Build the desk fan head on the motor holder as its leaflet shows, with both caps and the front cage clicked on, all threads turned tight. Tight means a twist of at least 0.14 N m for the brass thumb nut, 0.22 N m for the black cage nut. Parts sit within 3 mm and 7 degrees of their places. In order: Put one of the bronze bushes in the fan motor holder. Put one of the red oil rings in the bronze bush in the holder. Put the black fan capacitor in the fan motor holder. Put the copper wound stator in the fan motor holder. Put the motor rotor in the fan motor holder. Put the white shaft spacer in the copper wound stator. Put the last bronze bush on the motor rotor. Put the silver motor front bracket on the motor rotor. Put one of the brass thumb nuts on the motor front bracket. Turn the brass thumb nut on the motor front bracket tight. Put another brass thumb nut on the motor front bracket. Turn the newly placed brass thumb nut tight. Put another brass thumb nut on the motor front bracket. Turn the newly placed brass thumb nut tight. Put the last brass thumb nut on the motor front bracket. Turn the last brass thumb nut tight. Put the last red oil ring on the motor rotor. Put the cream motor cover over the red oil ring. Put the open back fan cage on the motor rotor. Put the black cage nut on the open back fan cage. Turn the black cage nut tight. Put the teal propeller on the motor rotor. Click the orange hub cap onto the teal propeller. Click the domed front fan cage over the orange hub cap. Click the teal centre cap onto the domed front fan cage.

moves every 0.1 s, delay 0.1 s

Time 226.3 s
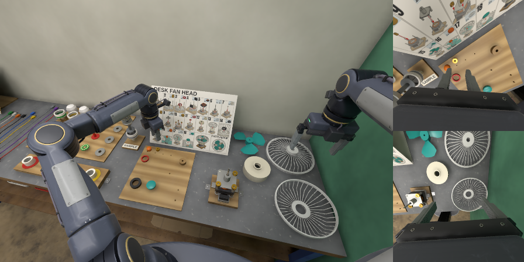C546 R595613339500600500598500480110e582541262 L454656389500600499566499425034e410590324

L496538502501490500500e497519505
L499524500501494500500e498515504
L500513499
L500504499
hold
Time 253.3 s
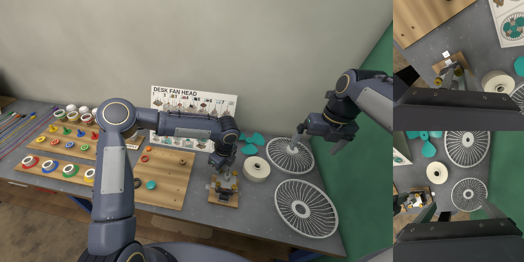C546 R595613339500600500598500480110e581541262 L527656346500600500562500578025e451579336

L499500499500488500500
hold
L500499499501500500475
hold
hold
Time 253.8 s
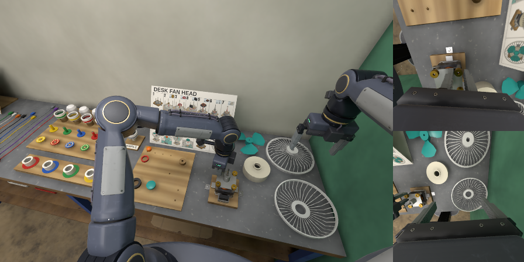C546 R595614339500600500598500480110e581541262 L527657346500600500536500593025e452576334

hold
hold
hold
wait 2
L499500499500524500500e497509505
L499500499500547500500
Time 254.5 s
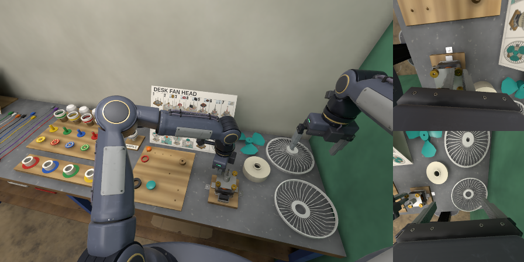C546 R595614339500600500598500480110e581541262 L527656346500600500539500592019e452576334

L499500500500556500500e495516508
L499500499500557500500
L499500499499557500500e496517508
L500500499500557500500
L500500499500556500500e498516507
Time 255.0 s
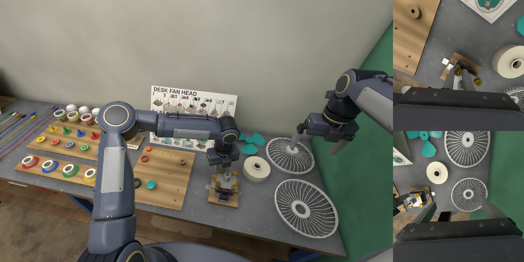C546 R595613339500600500598500480110e581541262 L526656346500600500599500513019e450583338

L499500499500556500500
L499500500500557500500e498515506
L499500499500558500500
L500500499500557500500e500514505
L500500499500556500500
